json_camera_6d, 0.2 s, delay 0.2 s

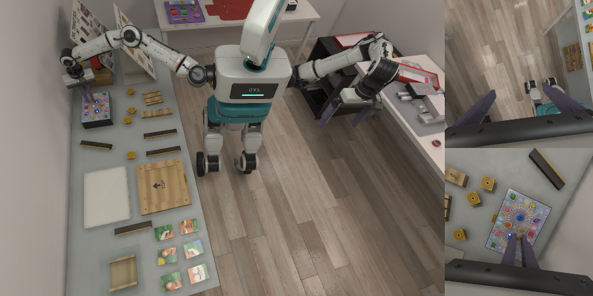R -693 -257 1271, -10 52 85, -85 40 -35, 13. L 442 -95 928, -10 51 85, -99 3 -14, 128. Base. Camera 1121, 10 -51 -85
{"right": {"position": [-0.693, -0.257, 1.271], "rotation": [0.516, 0.755, -0.404, -0.850, 0.397, -0.345], "gripper": 0.013}, "left": {"position": [0.442, -0.095, 0.928], "rotation": [0.102, 0.858, -0.504, -0.989, 0.035, -0.142], "gripper": 0.128}, "base": [0.000, 0.000, 0.000]}

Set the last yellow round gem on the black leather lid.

{"right": {"position": [-0.712, -0.305, 1.305], "rotation": [0.508, 0.764, -0.397, -0.855, 0.393, -0.339], "gripper": 0.010}, "left": {"position": [0.442, -0.095, 0.927], "rotation": [0.102, 0.858, -0.504, -0.989, 0.036, -0.140], "gripper": 0.128}, "base": [0.000, 0.000, 0.000]}
